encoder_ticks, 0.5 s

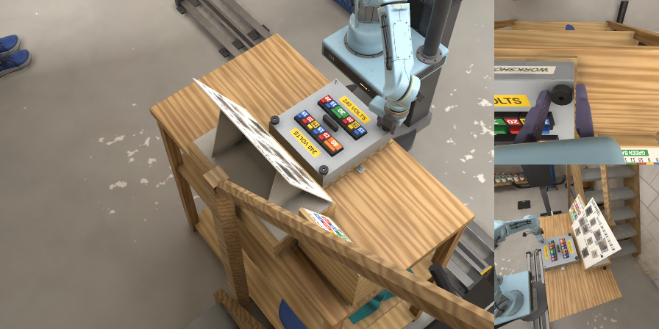R joints -47 28 10 101 -23 60 30, 350 409 84, 1 1 -100, -24 97 0, 36. Torso joints 452. Base. Camera 1253 1090 1613, -27 -47 -84, -81 59 -6
1510,2364,2165,3194,1792,2734,2394,36,452,0,0,2048

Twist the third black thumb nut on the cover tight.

1637,2357,2339,3239,1694,2727,1756,36,452,0,0,2048
